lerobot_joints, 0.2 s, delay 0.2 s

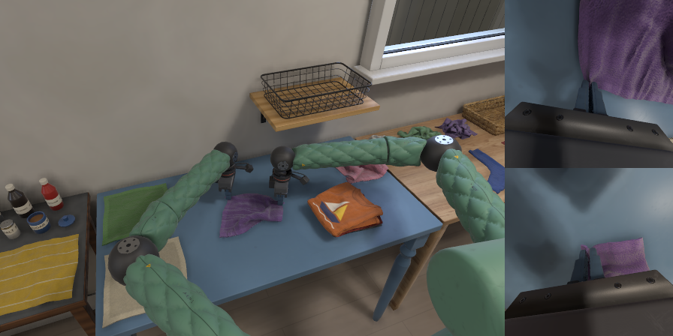R joints 91 29 -98 94 -90 83 4, 821 -46 802, 0 0 -100, -87 49 0, 6. L joints 86 30 -90 78 86 -87 -70, 927 128 801, 0 0 -100, -88 48 0, 4. Torso joints 531. Base. Camera 25 387 1714, 72 -29 -64, -38 -93 -1
{"right_j1.pos": 90.9, "right_j2.pos": 29.4, "right_j3.pos": -97.6, "right_j4.pos": 93.6, "right_j5.pos": -90.3, "right_j6.pos": 82.6, "right_j7.pos": 3.5, "right_grip.pos": 6, "left_j1.pos": 85.9, "left_j2.pos": 29.8, "left_j3.pos": -90.0, "left_j4.pos": 78.3, "left_j5.pos": 86.4, "left_j6.pos": -86.6, "left_j7.pos": -70.2, "left_grip.pos": 3, "t1.pos": 530.8, "forward.pos": 0.0, "left.pos": 0.0, "turn_left.pos": 0.0}

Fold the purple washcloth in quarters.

{"right_j1.pos": 92.8, "right_j2.pos": 26.9, "right_j3.pos": -96.0, "right_j4.pos": 94.1, "right_j5.pos": -88.4, "right_j6.pos": 85.0, "right_j7.pos": 1.5, "right_grip.pos": 7, "left_j1.pos": 87.2, "left_j2.pos": 35.3, "left_j3.pos": -88.7, "left_j4.pos": 85.1, "left_j5.pos": 87.5, "left_j6.pos": -89.1, "left_j7.pos": -65.5, "left_grip.pos": 2, "t1.pos": 531.1, "forward.pos": 0.0, "left.pos": 0.0, "turn_left.pos": 0.0}
